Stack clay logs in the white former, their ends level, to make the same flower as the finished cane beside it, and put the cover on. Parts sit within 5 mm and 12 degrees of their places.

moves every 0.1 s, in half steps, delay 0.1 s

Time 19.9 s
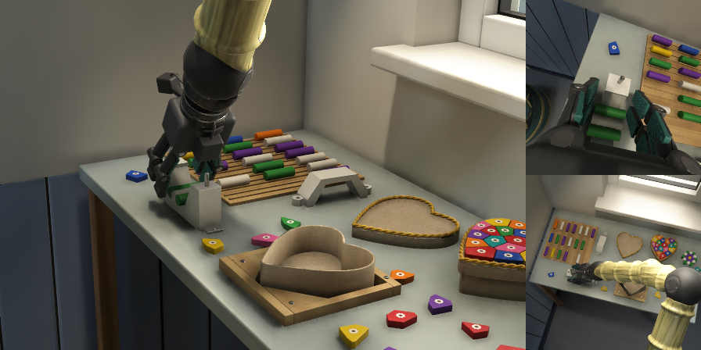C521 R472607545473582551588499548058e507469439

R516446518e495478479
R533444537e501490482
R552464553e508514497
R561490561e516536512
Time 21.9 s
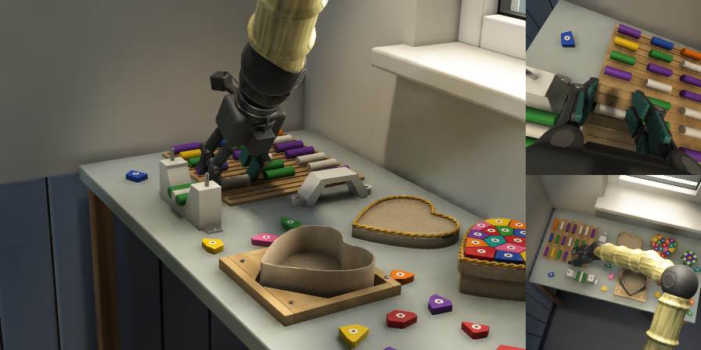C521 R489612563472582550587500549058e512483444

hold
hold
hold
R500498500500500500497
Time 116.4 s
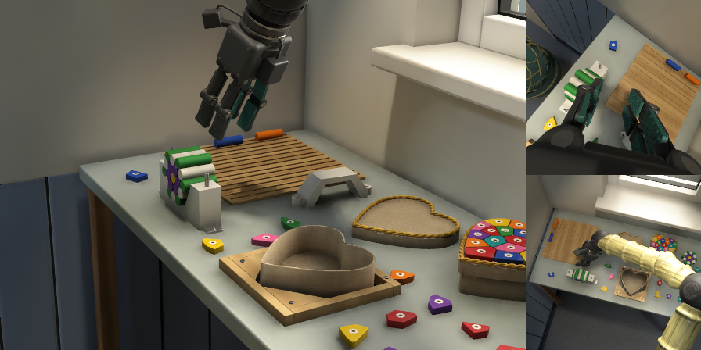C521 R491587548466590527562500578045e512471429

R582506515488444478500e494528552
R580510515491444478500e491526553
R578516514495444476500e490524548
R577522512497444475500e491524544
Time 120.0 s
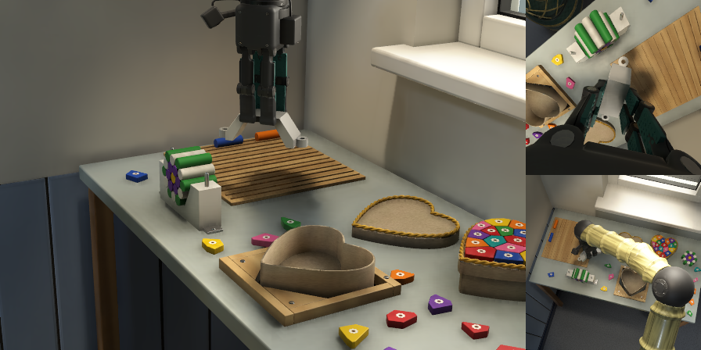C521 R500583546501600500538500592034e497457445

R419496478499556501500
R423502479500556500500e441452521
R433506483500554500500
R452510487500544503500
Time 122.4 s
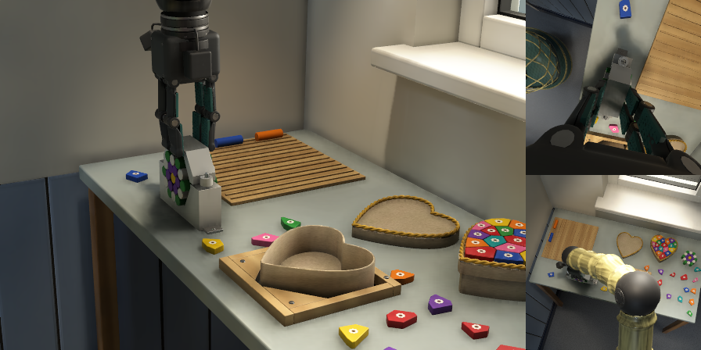C521 R476592539500600500587500548034e474444459

hold
R499502499501500501522e497498503
hold
hold
hold
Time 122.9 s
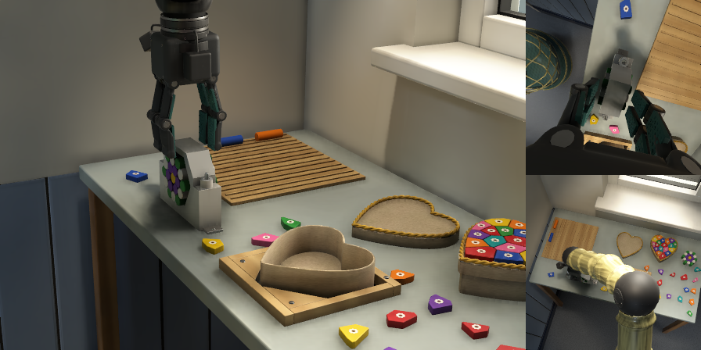C521 R475593539500600501587500549056e474443459

R500496500
R500480500
R500458500
R500434497e495470462
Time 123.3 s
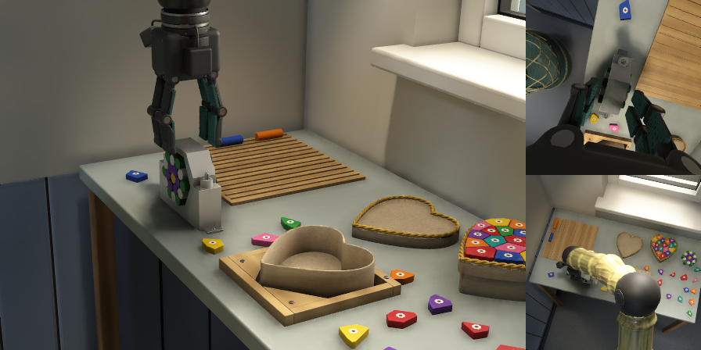C521 R476590539500600501587500549056e474442458

R503416491e496462446
R509408481e497458436
R515410473e500460431
R513428471e501470441
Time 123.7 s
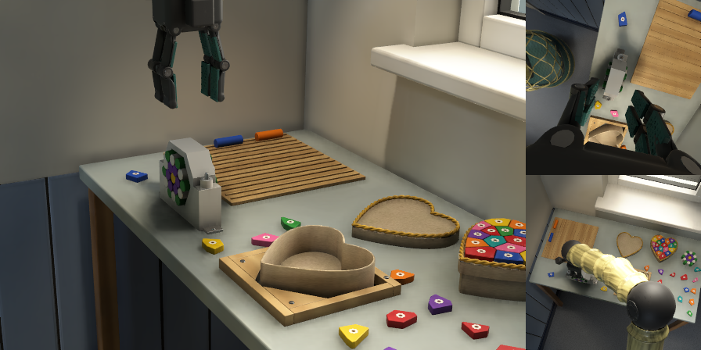C521 R477572536500600501587499549056e472434447

R511452477e500480456
R505476489
hold
hold
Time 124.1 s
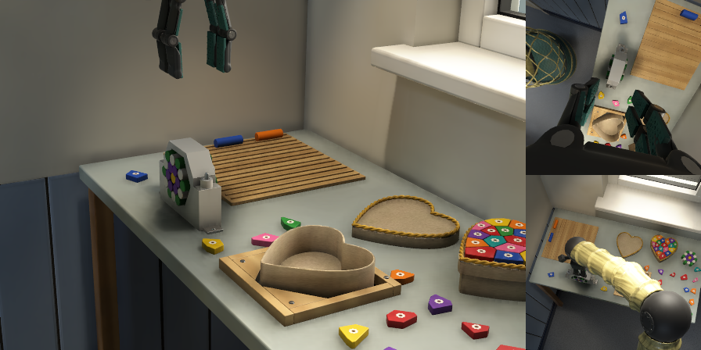C521 R479563532500600501587500549056e472429437

hold
R500500500
hold
hold
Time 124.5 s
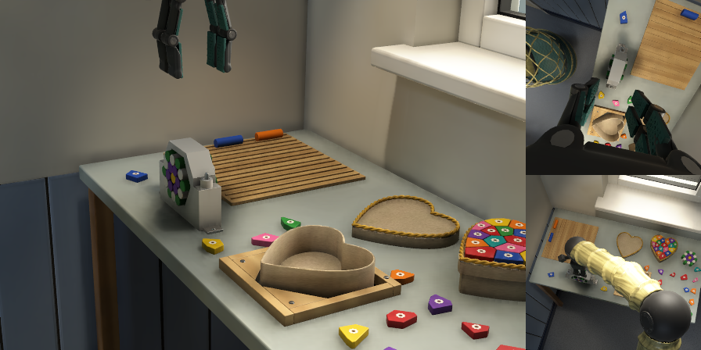C521 R479563532500600501587500549056e472429438

hold
hold
hold
hold
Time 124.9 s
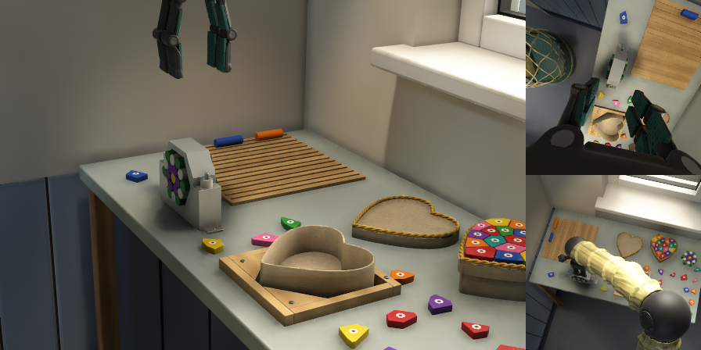C521 R479563532500600501587500549056e472429438

done
